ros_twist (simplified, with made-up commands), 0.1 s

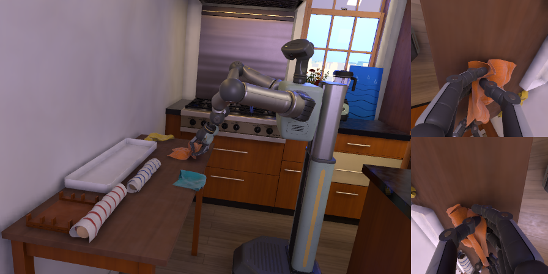R 539 -63 44, 46 13 -88, -89 7 -46, 0, tips 0 -7 145, 23 -5 144, 0 8 150, -23 -1 146. L 546 99 48, 44 -14 -89, 90 6 44, 0, tips 0 8 145, 23 5 144, 0 -9 149, -23 -23 145. Base. Camera 324 1575 545, 11 -96 -27, -99 -14 8

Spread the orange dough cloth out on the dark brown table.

right_twist: {linear: {x: -0.037, y: 0.003, z: -0.033}, angular: {x: 0.00, y: 0.00, z: 0.00}}
right_gripper: {position: 0.000}
right_thumb: {thumb_x: 0.000, thumb_y: 0.000, thumb_z: 0.000}
right_index: {index_x: 0.000, index_y: 0.000, index_z: 0.000}
right_middle: {middle_x: 0.000, middle_y: 0.000, middle_z: 0.000}
right_ring: {ring_x: 0.000, ring_y: 0.000, ring_z: 0.000}
left_twist: {linear: {x: -0.027, y: 0.000, z: -0.027}, angular: {x: 0.01, y: 0.07, z: -0.01}}
left_gripper: {position: 0.000}
left_thumb: {thumb_x: 0.000, thumb_y: 0.000, thumb_z: 0.000}
left_index: {index_x: 0.000, index_y: 0.000, index_z: 0.000}
left_middle: {middle_x: 0.000, middle_y: 0.000, middle_z: 0.000}
left_ring: {ring_x: 0.000, ring_y: 0.000, ring_z: 0.000}
cmd_vel: {linear: {x: 0.000, y: 0.000}, angular: {z: 0.00}}
